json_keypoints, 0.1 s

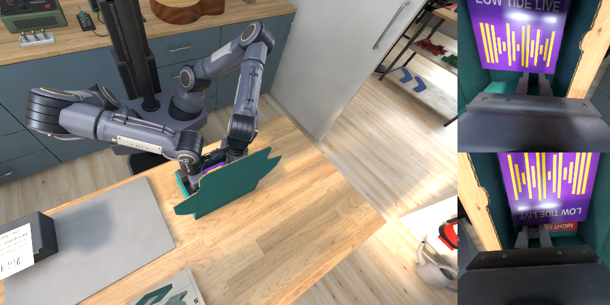R 491 -3 35, 0 4 -100, 100 0 0, 21. L 491 143 34, 0 -4 -100, -100 0 0, 20. Base. Camera 799 -123 714, -45 35 -82, 50 86 10
{"right": {"points": [490.6, -7.0, 155.1, 470.7, -2.6, 35.1, 511.3, -2.6, 35.2]}, "left": {"points": [490.9, 147.2, 153.9, 471.4, 142.6, 33.9, 511.4, 142.8, 34.1]}, "base": [0.0, 0.0, 0.000]}

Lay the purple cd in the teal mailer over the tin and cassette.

{"right": {"points": [490.3, -8.8, 155.1, 471.2, -0.4, 35.2, 511.3, -0.5, 35.6]}, "left": {"points": [489.7, 148.1, 154.0, 470.2, 140.1, 34.2, 509.9, 139.9, 34.3]}, "base": [-0.1, 0.2, 0.000]}
